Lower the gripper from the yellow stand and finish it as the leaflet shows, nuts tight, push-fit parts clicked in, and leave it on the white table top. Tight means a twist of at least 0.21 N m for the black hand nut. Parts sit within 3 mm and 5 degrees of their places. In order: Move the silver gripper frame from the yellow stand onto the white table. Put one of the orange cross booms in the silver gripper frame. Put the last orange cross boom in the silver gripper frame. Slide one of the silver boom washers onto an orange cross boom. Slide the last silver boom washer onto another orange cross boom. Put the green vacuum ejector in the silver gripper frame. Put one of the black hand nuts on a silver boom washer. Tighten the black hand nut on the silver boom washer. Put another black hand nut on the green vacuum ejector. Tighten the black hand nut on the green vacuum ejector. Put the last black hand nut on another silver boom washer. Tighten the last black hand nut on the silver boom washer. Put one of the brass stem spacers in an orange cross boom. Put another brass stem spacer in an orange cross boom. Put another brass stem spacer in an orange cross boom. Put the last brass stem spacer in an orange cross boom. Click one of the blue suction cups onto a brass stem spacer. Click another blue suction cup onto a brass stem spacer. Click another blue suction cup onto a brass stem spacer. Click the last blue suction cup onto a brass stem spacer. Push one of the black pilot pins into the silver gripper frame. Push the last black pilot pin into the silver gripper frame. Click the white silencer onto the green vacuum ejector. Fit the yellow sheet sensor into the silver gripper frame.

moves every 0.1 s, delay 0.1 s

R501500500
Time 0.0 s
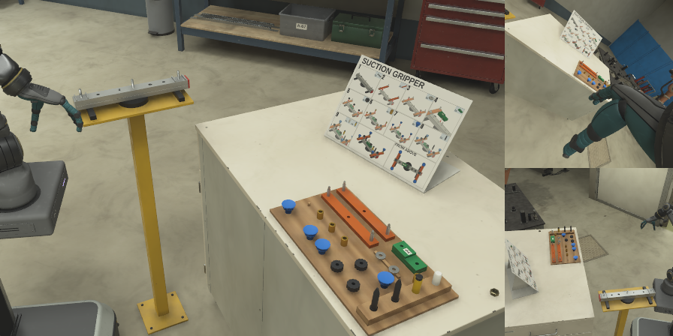C535 R393651509500600500599500511081t513490603i518589604m503590605e328639562

R501497500
R501490500e500491500
R501482500e500482500
R501476499e500475500
R501477499e500474501
R501483500e500481501
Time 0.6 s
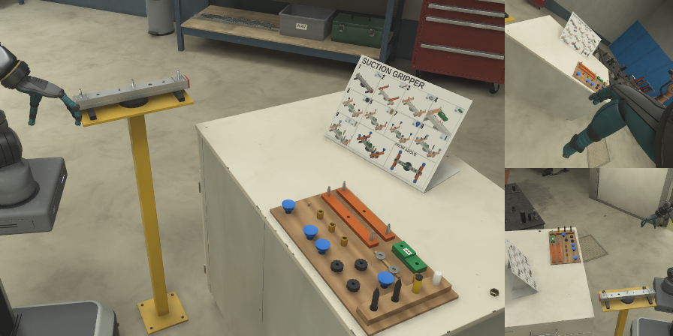C535 R393645509500600500599500511081t513490603i518589604m503590605e328632562

R501491500e499490501
hold
hold
hold
hold
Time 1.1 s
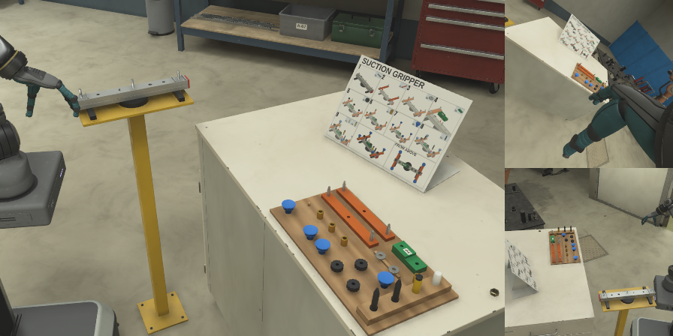C535 R393642509500600500599500511081t513490603i518589604m503590605e328629562

B501498502
B504490507
B509479516
B514468525
B519458532
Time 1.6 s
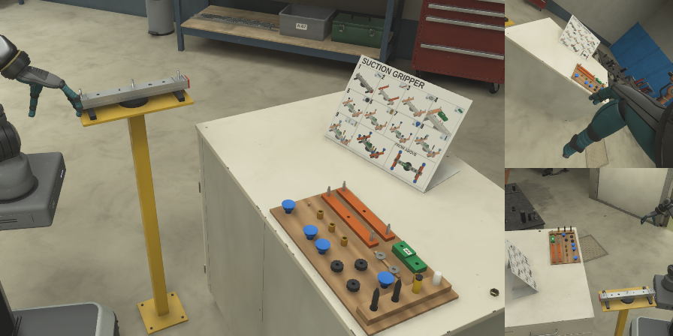C535 R397642507500600500599500515081t513490603i518589604m503590605e333629555

B523450538
B526445542
B527442545
B527441545
R501500500 B526443544
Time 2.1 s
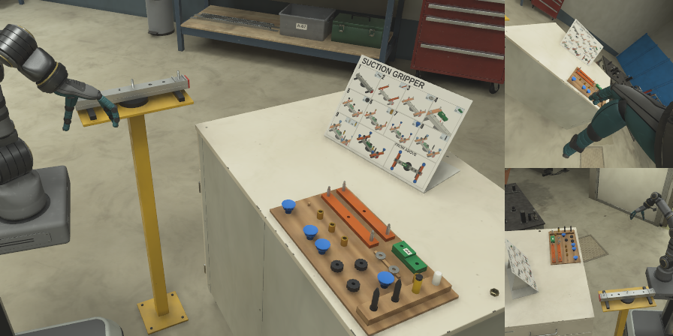C535 R422642494500600500596500529081t513490603i518589604m503590605e351629531

B524448540
B521455535
B516464528
B511474520
B506486511
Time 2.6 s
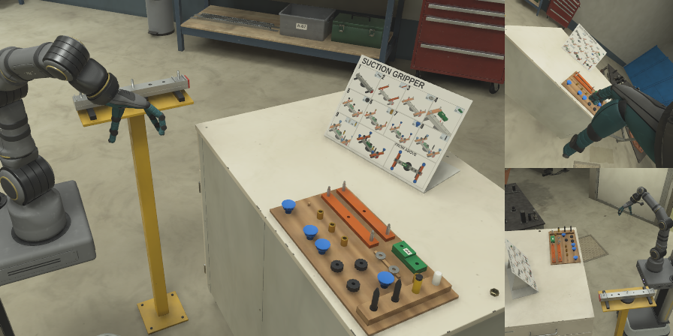C535 R445642486500600500591500541081t513490603i518589604m503590605e368629516

B504495503
B509496500
B519492499
B529486500
B538482500
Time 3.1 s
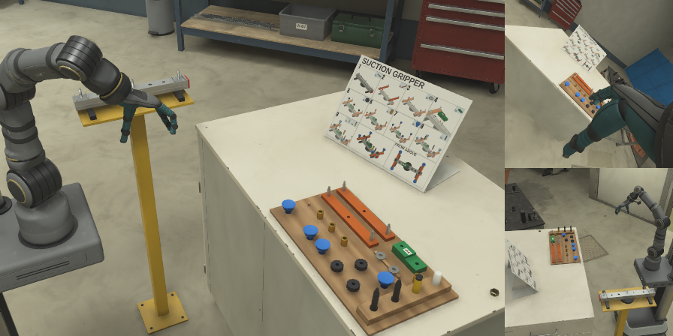C535 R452642486500600500591500542081t513490603i518589604m503590605e377629515

B546479500
B553476499
B557474499
B560472500
B561471500
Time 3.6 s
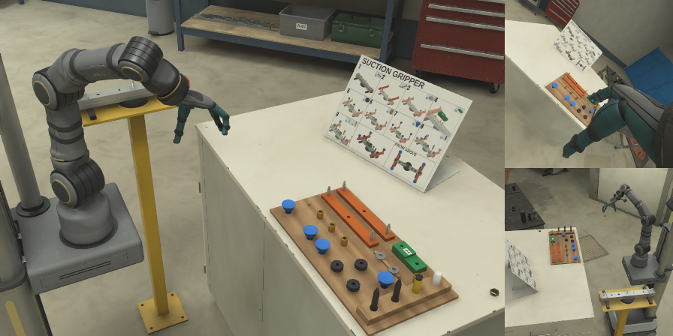C535 R482642486500600500591500542081t513490603i518589604m503590605e408629515

B561472500
B559473500
B554475500
B548477500
B541481500
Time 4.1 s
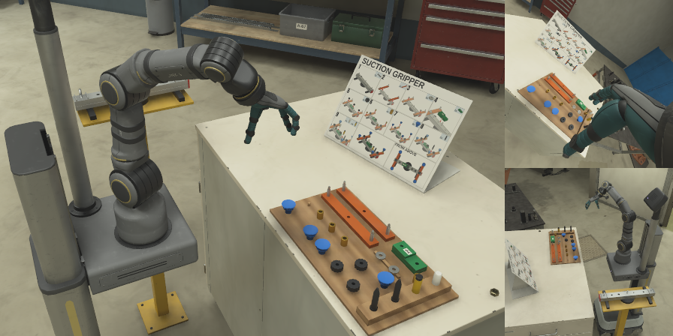C535 R517642486500600500591500542081t513490603i518589604m503590605e441629515

B533485500
B523489500
B513494500
hold
hold
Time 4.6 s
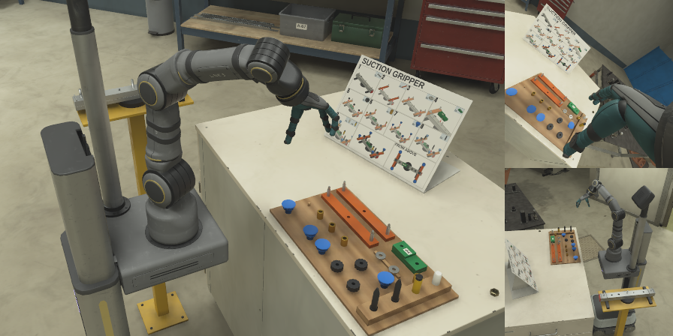C535 R532642486500600500591500542081t513490603i518589604m503590605e453629515

hold
hold
hold
hold
R507509508500498500500t500502501i500498501m500498500
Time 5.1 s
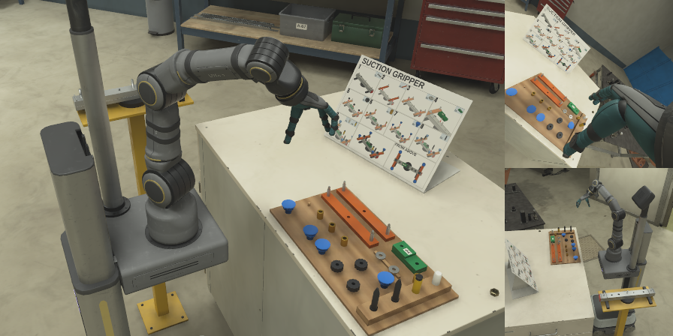C535 R531642486500600500591500542081t513490603i518589604m503590605e453629515

R513519516500495500500t500507501i500493501m500492500
R522533527500491500500t500511501i500489501m500488500
R527541533500489500500t500507500i500495500m500490500
R531546538500487500500t500505500i500496500m500495500
R531548540500487500500t500504500i500497500
